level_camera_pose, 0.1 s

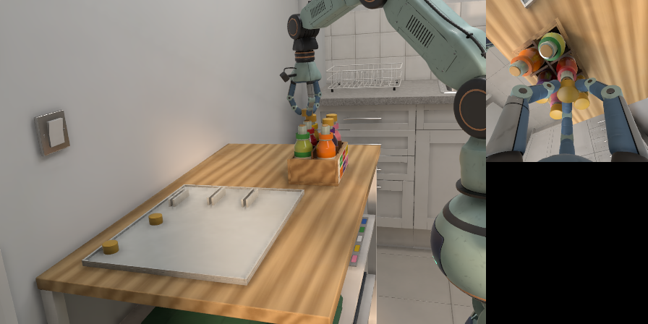R 177 272 1458, 0 100 1, -17 -1 99, 29, tips 0 -20 146, 19 12 146, -21 12 146. Base. Camera 478, -2 28 96, 100 8 0
R544568614500600501483499599029t500500500i500500500m500500500 B500500500

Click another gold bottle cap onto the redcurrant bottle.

R544570614500600501483499599013t500524487i469482479m532483479
